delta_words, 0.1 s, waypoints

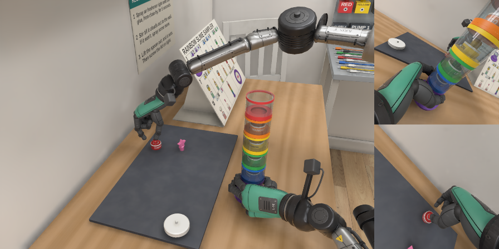R -135 505 751, 1 100 0, -100 1 7, 10, tips 15 29 124, 15 65 126, 6 43 73, -10 40 66, -21 39 60. L 135 519 562, -2 36 93, 100 -1 3, 39, tips 15 -16 124, 23 -68 125, 7 -72 125, -10 -44 55, -22 -42 51. Base. Camera 558, -2 53 85, 100 4 0

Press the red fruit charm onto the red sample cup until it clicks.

R right 5 up 10 cw 1 tipleft 1 close 1t503501501i500499500m500500500r500500500l500500499 L left 2 away 1 tipaway 0 close 15t500465490i498516495m498517494r500500500l500500500 B501500500
